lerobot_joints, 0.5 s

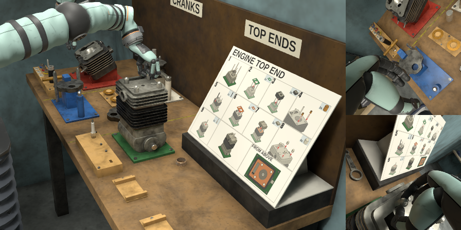R joints 112 11 -106 44 129 -115 157, 614 -35 993, 0 -1 -100, 38 -93 1, 5, tips 13 26 90, 15 50 91, 6 38 53. L joints 119 73 -104 112 -107 104 -67, 455 231 1047, -1 -42 -91, 0 -91 42, 32, tips 13 -16 105, 20 -61 105, 5 -62 105. Torso joints 239. Base. Camera 96 -1165 1477, 42 79 -44, 89 -46 2
{"right_j1.pos": 112.2, "right_j2.pos": 11.1, "right_j3.pos": -106.1, "right_j4.pos": 43.6, "right_j5.pos": 129.2, "right_j6.pos": -115.1, "right_j7.pos": 157.0, "right_grip.pos": 7, "right_thumb_x.pos": 13.0, "right_thumb_y.pos": 25.7, "right_thumb_z.pos": 90.0, "right_index_x.pos": 15.2, "right_index_y.pos": 49.6, "right_index_z.pos": 91.3, "right_middle_x.pos": 5.6, "right_middle_y.pos": 37.7, "right_middle_z.pos": 52.7, "left_j1.pos": 119.3, "left_j2.pos": 73.3, "left_j3.pos": -103.8, "left_j4.pos": 111.7, "left_j5.pos": -106.6, "left_j6.pos": 104.0, "left_j7.pos": -67.0, "left_grip.pos": 40, "left_thumb_x.pos": 12.8, "left_thumb_y.pos": -16.4, "left_thumb_z.pos": 104.9, "left_index_x.pos": 20.3, "left_index_y.pos": -61.2, "left_index_z.pos": 105.4, "left_middle_x.pos": 5.1, "left_middle_y.pos": -61.8, "left_middle_z.pos": 105.3, "t1.pos": 238.7, "forward.pos": 0.0, "left.pos": 0.0, "turn_left.pos": 0.0}

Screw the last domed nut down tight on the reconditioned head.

{"right_j1.pos": 106.8, "right_j2.pos": 34.9, "right_j3.pos": -94.0, "right_j4.pos": 79.5, "right_j5.pos": 91.4, "right_j6.pos": -79.6, "right_j7.pos": 106.4, "right_grip.pos": 15, "right_thumb_x.pos": 13.1, "right_thumb_y.pos": 21.7, "right_thumb_z.pos": 90.0, "right_index_x.pos": 14.7, "right_index_y.pos": 53.7, "right_index_z.pos": 90.8, "right_middle_x.pos": 5.6, "right_middle_y.pos": 37.7, "right_middle_z.pos": 52.6, "left_j1.pos": 119.3, "left_j2.pos": 73.4, "left_j3.pos": -103.8, "left_j4.pos": 111.7, "left_j5.pos": -106.6, "left_j6.pos": 104.0, "left_j7.pos": -67.0, "left_grip.pos": 40, "left_thumb_x.pos": 12.4, "left_thumb_y.pos": -16.1, "left_thumb_z.pos": 104.9, "left_index_x.pos": 20.5, "left_index_y.pos": -61.4, "left_index_z.pos": 105.8, "left_middle_x.pos": 5.0, "left_middle_y.pos": -62.1, "left_middle_z.pos": 105.2, "t1.pos": 238.7, "forward.pos": 0.0, "left.pos": 0.0, "turn_left.pos": 0.0}
